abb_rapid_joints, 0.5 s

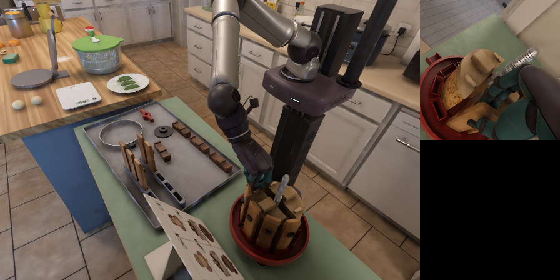R joints 21 63 59 89 -17 45 -76, 506 247 1045, 0 2 -100, -22 98 2, 14, tips 15 32 124, 24 61 125, 7 61 125, -10 43 56, -22 42 51. Torso joints 831. Base. Camera 852 494 1536, -46 -60 -66, -81 58 4
MoveAbsJ [21.3,62.6,59.1,88.8,-16.6,44.9,-76.0], vmax, fine, tool0;
g_MoveTo 13.7;
Set_thumb [15.2,32.2,124.4];
Set_index [24.2,60.9,125.1];
Set_middle [7.2,60.8,125.4];
Set_ring [-10.4,43.3,55.5];
Set_little [-21.7,41.6,51.0];
Set_torso [830.6];
Set_base [0.0,0.0,0.0];

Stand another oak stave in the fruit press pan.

MoveAbsJ [21.7,60.9,60.1,88.6,-15.8,46.5,-75.4], vmax, fine, tool0;
g_MoveTo 22.6;
Set_thumb [15.2,27.4,124.5];
Set_index [24.1,65.4,125.3];
Set_middle [6.1,65.8,125.4];
Set_ring [-10.3,40.6,63.6];
Set_little [-20.8,38.8,59.0];
Set_base [0.0,0.2,0.0];
